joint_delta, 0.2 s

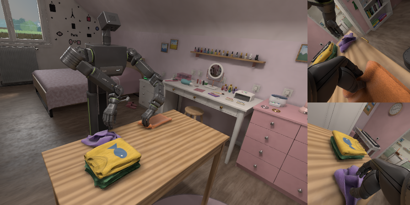R joints 99 29 -134 109 52 -81 150, 508 -204 892, 12 -2 -99, 57 -82 8, 36, tips 12 15 104, 17 63 105, 4 63 106, -11 64 102, -23 66 92. L joints 52 24 -70 71 87 -59 -58, 523 35 817, 0 1 -100, 0 100 1, 4, tips 13 -25 105, 21 -40 105, 4 -42 105, -11 -39 103, -23 -39 92. Torso joints 764. Base. Camera 1271 -615 1387, -67 64 -37, 66 74 8

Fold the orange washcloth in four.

R500500500501500499501501t500500500i500501500m500499500r500500501l500500500 L507514505525501489515496t501480494i495511495m500505497r500500500l500499500 B500500500
